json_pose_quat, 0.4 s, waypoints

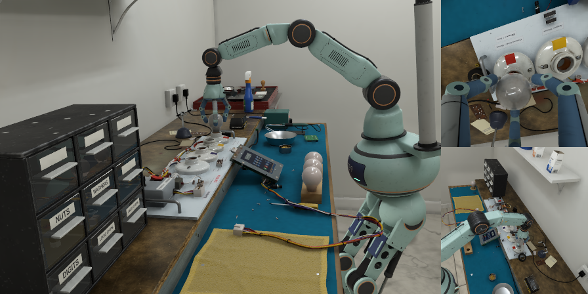R 594 -166 1032, 0 0 -100, 91 41 0, 66, tips 0 -41 146, 35 21 147, -35 21 146. Base. Camera 778 1515 1385, -11 -96 -27, -99 13 -4
{"arm": {"position": [0.594, -0.166, 1.032], "rotation": [0.001, 0.543, 0.840, -0.002], "gripper": 0.066, "thumb": [0.000, -0.041, 0.146], "index": [0.035, 0.021, 0.147], "middle": [-0.035, 0.021, 0.146]}, "base": [0.000, 0.000, 0.000]}

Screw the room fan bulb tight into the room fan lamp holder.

{"arm": {"rotation": [0.001, 0.559, 0.829, -0.002], "gripper": 0.044, "thumb": [0.000, -0.038, 0.146], "index": [0.028, 0.016, 0.147], "middle": [-0.029, 0.017, 0.147]}}
